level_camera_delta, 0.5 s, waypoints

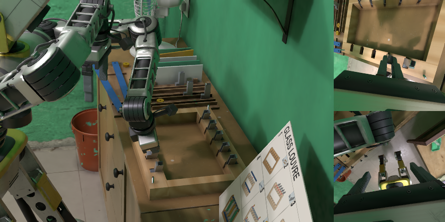R -147 615 1183, 0 100 0, -18 0 -98, 110. L 5 842 1259, 24 85 48, 21 43 -88, 13. Base. Camera 941, 2 50 87, 100 -5 0

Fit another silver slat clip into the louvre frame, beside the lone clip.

R500500500 L498511505500500500487 B500500500
